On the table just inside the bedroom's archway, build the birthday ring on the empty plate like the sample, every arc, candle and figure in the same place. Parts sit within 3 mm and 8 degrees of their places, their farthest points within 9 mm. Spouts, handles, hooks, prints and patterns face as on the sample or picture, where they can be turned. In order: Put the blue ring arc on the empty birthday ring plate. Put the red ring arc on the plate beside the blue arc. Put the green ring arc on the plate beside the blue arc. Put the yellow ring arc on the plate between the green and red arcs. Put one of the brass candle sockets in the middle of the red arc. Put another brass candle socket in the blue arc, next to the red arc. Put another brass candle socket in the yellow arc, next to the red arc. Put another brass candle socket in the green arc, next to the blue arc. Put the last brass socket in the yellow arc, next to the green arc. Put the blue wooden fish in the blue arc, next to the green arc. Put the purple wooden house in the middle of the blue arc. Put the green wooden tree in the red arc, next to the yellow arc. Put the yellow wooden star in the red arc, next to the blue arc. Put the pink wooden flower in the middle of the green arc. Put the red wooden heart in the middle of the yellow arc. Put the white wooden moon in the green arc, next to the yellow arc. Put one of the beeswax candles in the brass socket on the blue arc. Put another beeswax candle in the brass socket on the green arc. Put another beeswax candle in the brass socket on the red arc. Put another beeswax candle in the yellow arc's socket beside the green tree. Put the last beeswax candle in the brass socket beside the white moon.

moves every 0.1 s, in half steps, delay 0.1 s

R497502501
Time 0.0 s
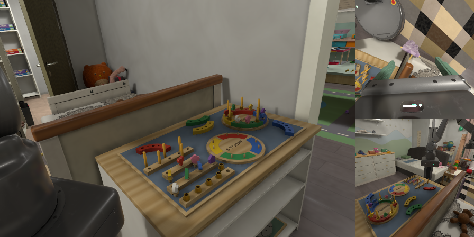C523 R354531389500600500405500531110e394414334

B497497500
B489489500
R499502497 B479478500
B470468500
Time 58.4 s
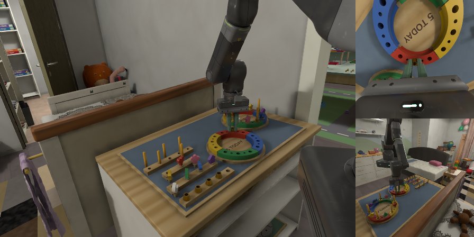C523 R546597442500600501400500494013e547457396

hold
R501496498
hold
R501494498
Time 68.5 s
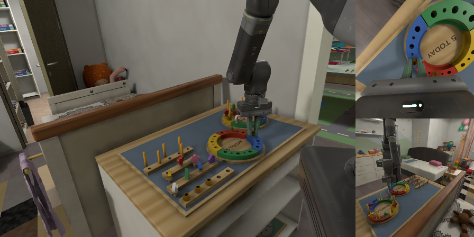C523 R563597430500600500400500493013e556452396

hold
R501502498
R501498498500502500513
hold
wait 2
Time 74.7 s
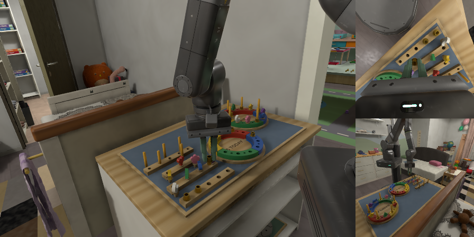C523 R516583380500600500400500493014e522435357

R524506598502500501500
R524508598
R522510597
R522510597
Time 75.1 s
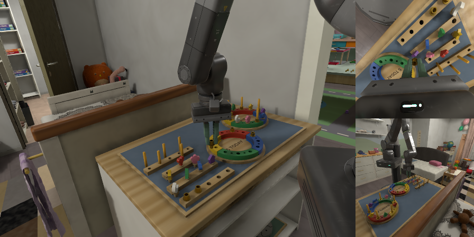C523 R521584402500600500400500493014e529440371

R523508595
R524508593
R521510583
R518510569
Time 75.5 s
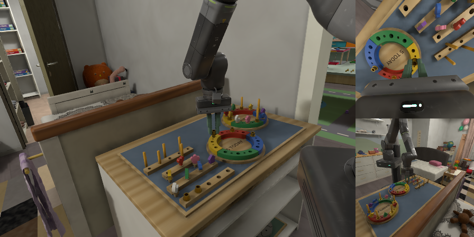C523 R526587423500600500400500493014e534446382

R512514552
R508516535
R504512517
R501508503
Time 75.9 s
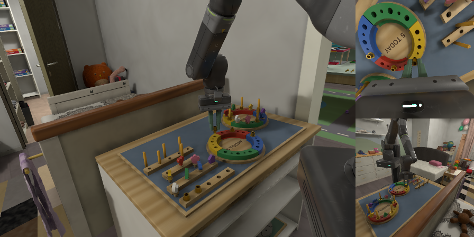C523 R528590433500600500400500493014e536451387

R501504498
R501504498
R501504498
R501504498
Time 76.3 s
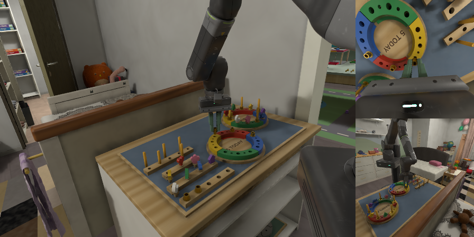C523 R528591434500600500400500493014e536452388

R501502498
hold
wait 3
R501498496
hold
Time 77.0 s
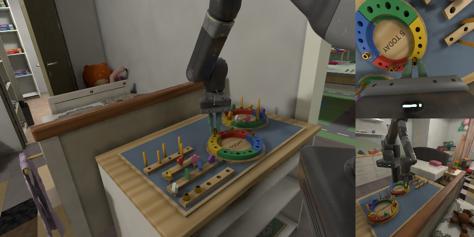C523 R528592434500600500400500493014e536453388

hold
R499498497
hold
hold
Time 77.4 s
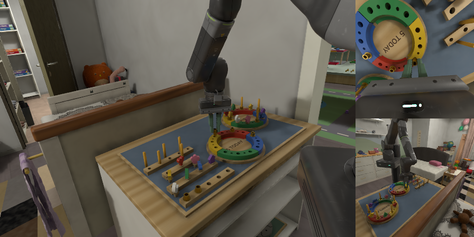C523 R528592433500600500400500493014e535453388

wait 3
R502498501
R501502503
R501506503
R500508500
R501508498
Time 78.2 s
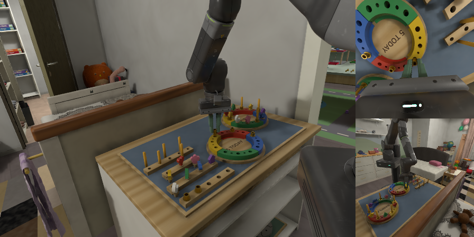C523 R528593434500600500400500493014e535454389

R501508498
R501508498
R501512498
R501514498
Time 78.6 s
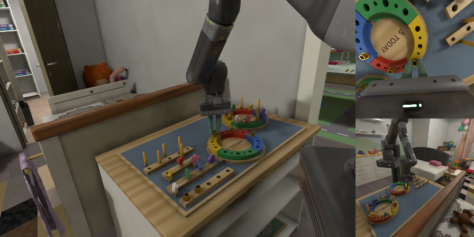C523 R528595434500600500400500493014e535455389

R501516498
R501516498
hold
hold
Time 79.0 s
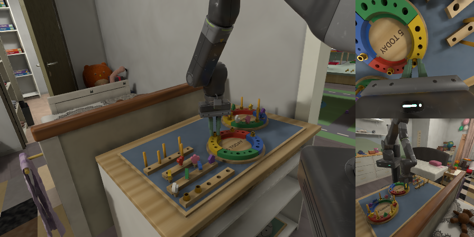C523 R528596434500600500400500493014e534456390

hold
R503516499
R503520499
hold
hold
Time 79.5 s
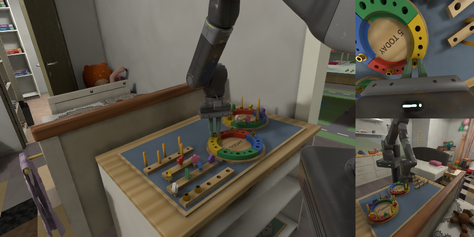C523 R528597434500600500400500493014e534457390

R501506496
R501498496500500500512
hold
hold
R501496498
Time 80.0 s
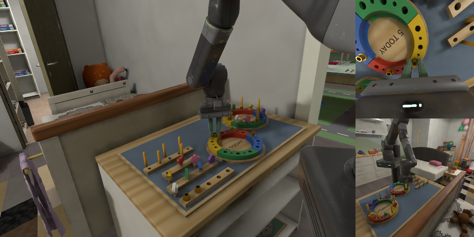C523 R528597434500600500400500493026e534457390

R501494498
R501476496
R498460488
R488458465
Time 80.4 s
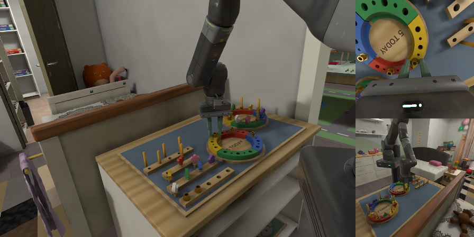C523 R528594433500600500400500493026e535453388

R482468437
R477480418
R472490407
R471496405
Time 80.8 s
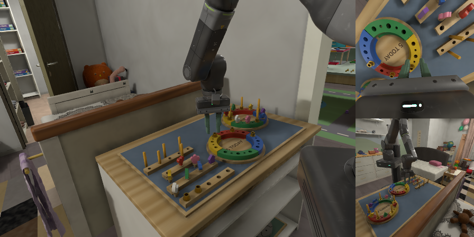C523 R523588419500600500400500493026e530445378

R471498405
R471498405
R471498405
R471500405
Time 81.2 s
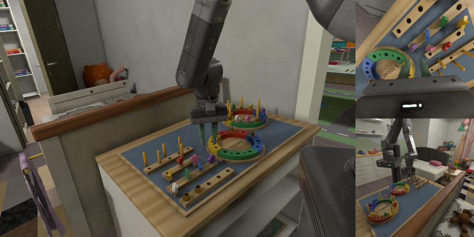C523 R516588398500600501400500493026e522441366

R471498405
R473498405
R474502408
R476508420
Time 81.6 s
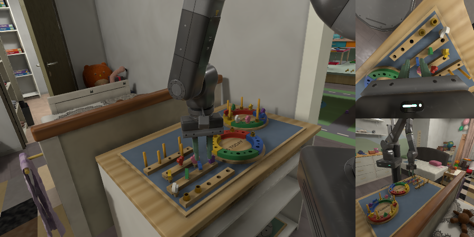C523 R510588377500600501400500493026e513439352

R480512432
R487522456
R494528476
R499520491
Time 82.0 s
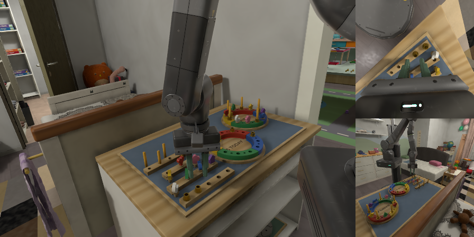C523 R506591365500600501400500493026e507442346

R501510498
R500506500
R500506500
hold
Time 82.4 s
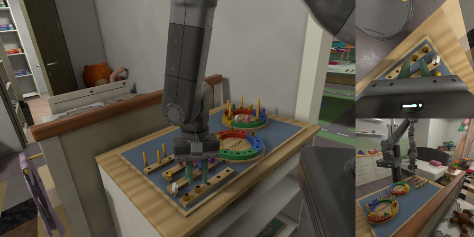C523 R505594364500600500400500493026e505445346

R502500501
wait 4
R502500501
hold
R502500501
hold
hold
R502512501
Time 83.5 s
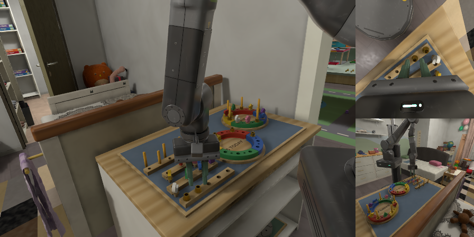C523 R505595364500600500400500493026e504445347

R502526501
R502526501
R502518501
R500510500
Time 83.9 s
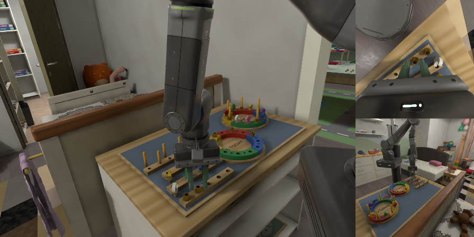C523 R506599364500600500400500493026e502449348

hold
hold
R502498501500500500474
hold
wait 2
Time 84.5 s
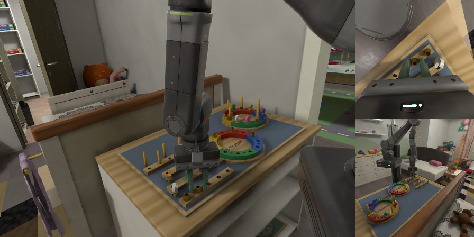C523 R505600365500600500400500493025e501451349

hold
hold
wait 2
R503482499
R504464501
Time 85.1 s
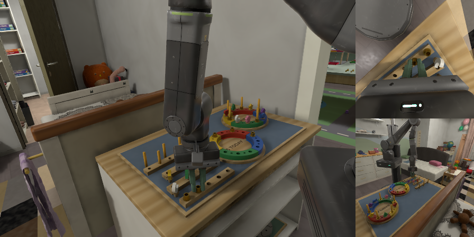C523 R506599365500600500400500493013e502449348

R516456513
R537458527
R555468545
R568482557
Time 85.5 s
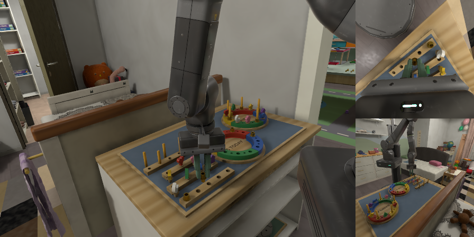C523 R511591369500600500400500493013e508442349

R575492562
R578496563
R578496563
R576496562
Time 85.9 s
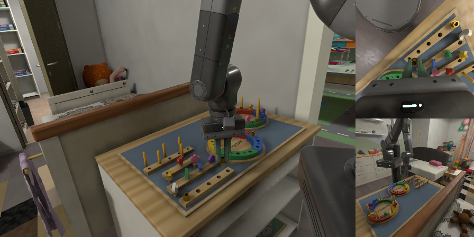C523 R527589382500600500400500493013e521440363

R575498560
R573498559
R567500554
R557502546
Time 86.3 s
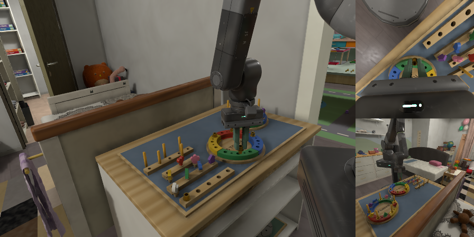C523 R545589397500600500400500493013e538440378

R544506535
R532508523
R516508513
R505506504
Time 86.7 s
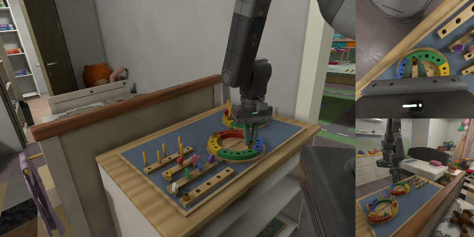C523 R552591403500600500400500493013e544442383

R501506498
R501506496
hold
hold
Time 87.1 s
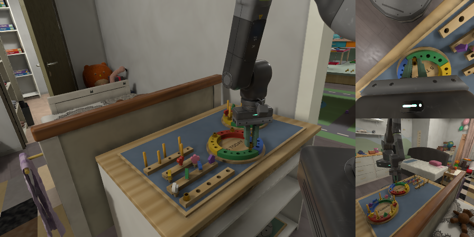C523 R552592403500600500400500493013e544443384

hold
hold
hold
R499498497
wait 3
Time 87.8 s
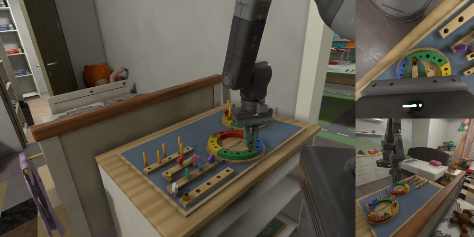C523 R552592403500600500400500493013e543443384

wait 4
R502502501
R504506501
R503510499
R501510498
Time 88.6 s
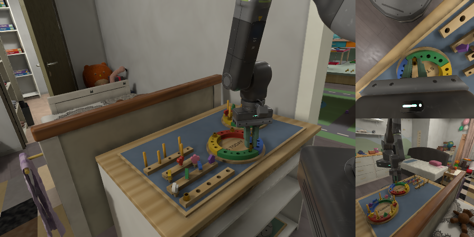C523 R552593403500600500400500493013e543444385

R501508498
R501508498
R501512498
R501514498
